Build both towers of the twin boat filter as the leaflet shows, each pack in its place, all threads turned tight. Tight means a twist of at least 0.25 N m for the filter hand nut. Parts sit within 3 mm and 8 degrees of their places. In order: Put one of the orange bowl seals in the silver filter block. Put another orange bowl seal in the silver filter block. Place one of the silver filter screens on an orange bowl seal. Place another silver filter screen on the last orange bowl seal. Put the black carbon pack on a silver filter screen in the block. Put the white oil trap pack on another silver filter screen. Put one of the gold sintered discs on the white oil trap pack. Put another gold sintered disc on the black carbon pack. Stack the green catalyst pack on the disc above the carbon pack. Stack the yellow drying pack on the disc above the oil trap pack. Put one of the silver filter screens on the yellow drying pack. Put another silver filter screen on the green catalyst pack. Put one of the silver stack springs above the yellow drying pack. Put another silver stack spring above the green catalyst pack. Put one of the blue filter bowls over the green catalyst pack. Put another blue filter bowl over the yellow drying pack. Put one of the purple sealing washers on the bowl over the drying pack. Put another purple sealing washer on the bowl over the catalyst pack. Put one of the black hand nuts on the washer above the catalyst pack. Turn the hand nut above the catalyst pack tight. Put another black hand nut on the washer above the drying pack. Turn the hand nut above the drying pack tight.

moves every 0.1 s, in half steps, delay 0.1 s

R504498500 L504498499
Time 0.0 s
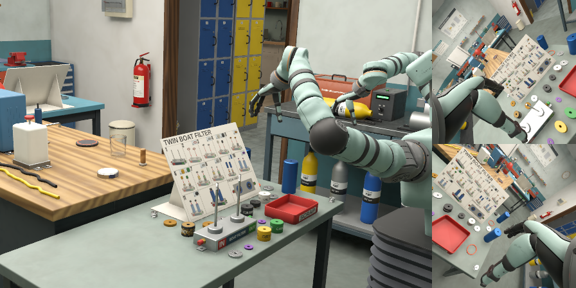C515 R615595702500600500430500571081t513490603i518589604m503590605e687546736 L541581638500600500570500429080t513510603i518411604m503410605e572575559

R504492499 L504492499e498498501
R506480498e505478492 L505478496501500502500e498488501
R506464498501500502500e511458485 L507462495e498474501
R507452497e513448484 L509452496e495466504
R506444498e513446482 L507444497e491464510
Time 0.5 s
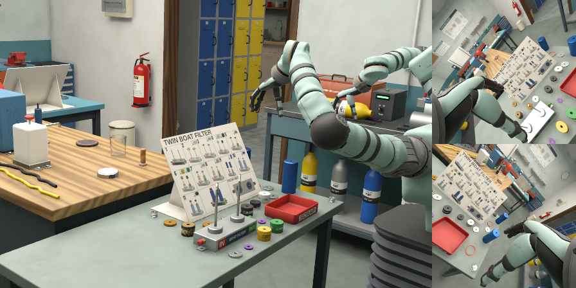C515 R615589701500600500430500571081t513490603i518589604m503590605e689541734 L542575637499600500570501429080t513510603i518411604m503410605e572572559

R504448499e509450484 L504446499e491466510
R503454501e508454486 L501454502e495464508
R501458504e507458489 L500458504e499462503
R501460502e505460492 L501460504e501462502
R503460501e503460490 L504460500e502462499
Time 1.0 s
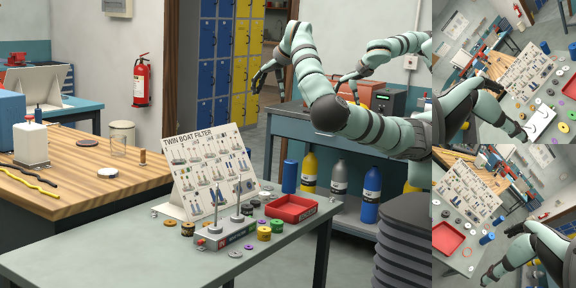C515 R615576701500600500430500571081t513490603i518589604m503590605e692527730 L542562637500600500570501429080t513510603i518411604m503410605e571561560

R504460500e505458490 L504458499e502462499
R504458500e505458490 L503458501e501460502
R503458501e503460490 L503460503e501460502
R501466502e500462494 L501464504500500500500e502462499
R501476502e498464494 L501474502e504462494
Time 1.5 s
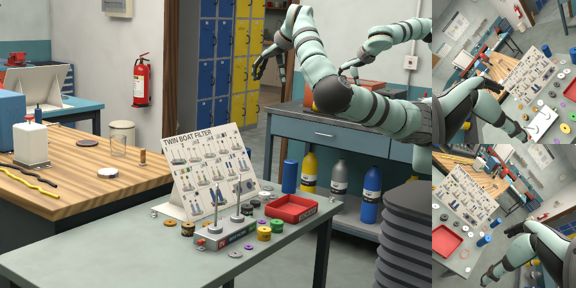C515 R615566701500600500430500571081t513490603i518589604m503590605e694515727 L542552637499600500570501429080t513510603i518411604m503410605e572549560

R501488502500500500500e497480497 L501488502e504476494
R503498501e497496499 L503496501500500500500
hold
hold
hold
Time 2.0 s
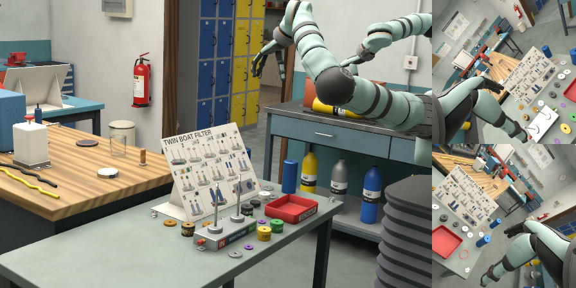C515 R614564702500600500430500571081t513490603i518589604m503590605e694511726 L541550638500600500570500429080t513510603i518411604m503410605e572544559

hold
B502501505
B505503514
B508505524
B512507534
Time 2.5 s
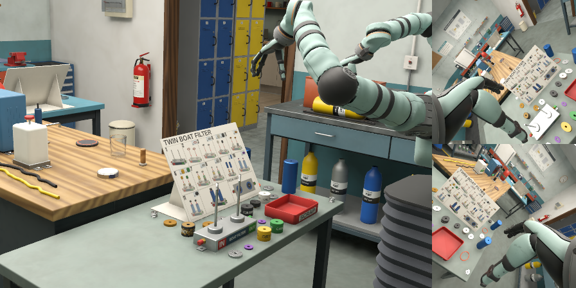C515 R612564700500600500428500569081t513490603i518589604m503590605e691510727 L540549634499600500572500431080t513510603i518411604m503410605e573544558

B515509544
B518511553
B521513560
B523515567
B524516572
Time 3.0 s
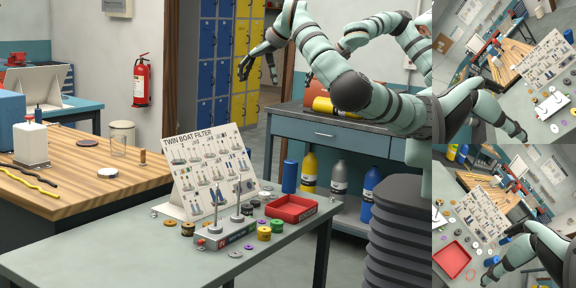C515 R588564687500600500416500554081t513490603i518589604m503590605e663510728 L530550608500600500584500446080t513510603i518411604m503410605e577544541

B525517576
B526517578
B527517578
B527517578
B526517576
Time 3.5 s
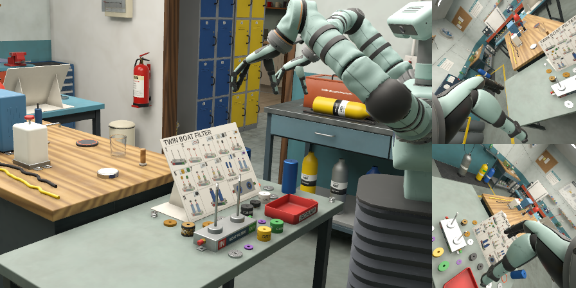C515 R558564658500600500404500527081t513490603i518589604m503590605e619510720 L526550566500600500596500473080t513510603i518411604m503410605e590544516

B524516571
B523515567
B521513561
B518511552
B515510544
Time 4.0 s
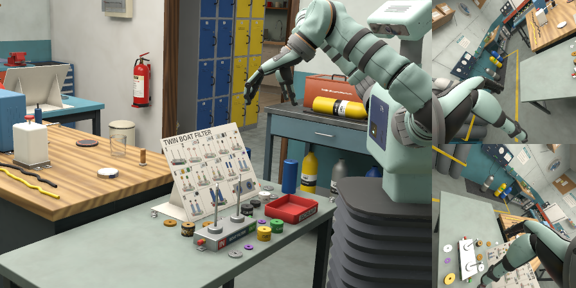C515 R540564627500600500400500502081t513490603i518589604m503590605e582510702 L532550530500600500600500498080t513510603i518411604m503410605e608544497

B512508535
B508505525
B505503514
hold
hold
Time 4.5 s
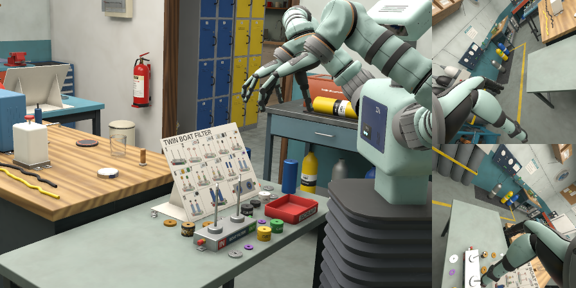C515 R535564613500600500400500492081t513490603i518589604m503590605e568510691 L538550516500600500600500508080t513510603i518411604m503410605e618544490

hold
hold
hold
hold
E489503
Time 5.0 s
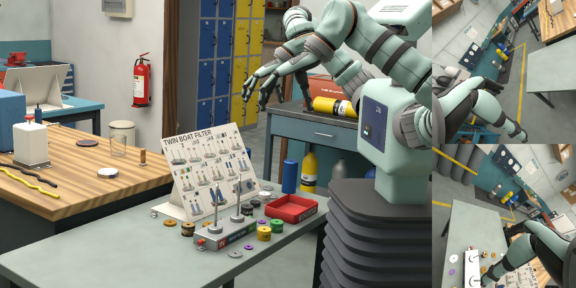C515 R535564614500600500400500492081t513490603i518589604m503590605e567510690 L538550517500600500600500508080t513510603i518411604m503410605e617544490

E465510
E433519
E401528
E375536
E357541
